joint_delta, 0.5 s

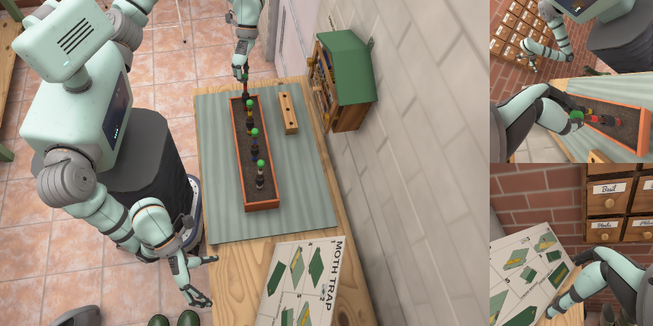R joints 33 16 24 144 52 -164 148, 429 -412 1044, 75 -2 -66, -4 -100 -2, 81, tips 13 -10 103, 18 89 104, 3 90 105. L joints 120 83 -106 111 -54 65 83, 446 188 1050, 19 -4 -98, 29 96 2, 12, tips 13 -27 104, 20 -51 105, 5 -52 105. Torso joints 216. Base. Camera 531 -505 1857, -6 44 -90, 99 10 -2

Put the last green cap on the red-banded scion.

L500500500500500500500503t500502500i500498500m500499500 B500500500
